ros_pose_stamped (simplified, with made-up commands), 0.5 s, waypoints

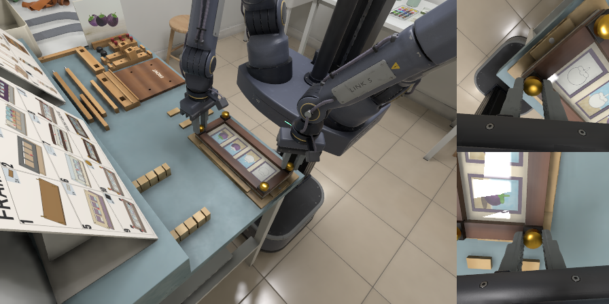R 391 -118 59, 0 1 -100, 99 15 0, 23. L 284 157 59, 0 -1 -100, 68 -73 1, 23. Base. Camera 742 344 634, -47 -44 -77, -74 67 7
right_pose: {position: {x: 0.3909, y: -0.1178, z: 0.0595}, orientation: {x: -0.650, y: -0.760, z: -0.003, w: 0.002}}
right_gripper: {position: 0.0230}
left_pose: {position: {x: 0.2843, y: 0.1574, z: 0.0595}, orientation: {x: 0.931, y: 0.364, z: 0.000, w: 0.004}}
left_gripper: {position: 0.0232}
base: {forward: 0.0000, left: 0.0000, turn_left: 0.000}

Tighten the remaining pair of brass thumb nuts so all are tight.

right_pose: {position: {x: 0.3907, y: -0.1182, z: 0.0600}, orientation: {x: -0.935, y: -0.355, z: -0.001, w: 0.001}}
right_gripper: {position: 0.0380}
left_pose: {position: {x: 0.2842, y: 0.1583, z: 0.0602}, orientation: {x: 0.992, y: -0.126, z: 0.000, w: 0.002}}
left_gripper: {position: 0.0332}
base: {forward: -0.0001, left: 0.0001, turn_left: 0.000}
